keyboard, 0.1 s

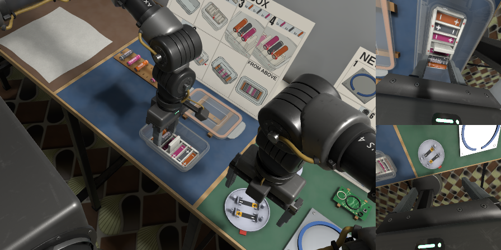R 187 644 300, 0 100 0, 77 0 -64, 110. L 8 792 545, -6 100 -7, -63 -9 -77, 49. Camera 825, 7 81 59, 100 -9 0

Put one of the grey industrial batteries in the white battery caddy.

L> a1 f2 i1 l1 x10
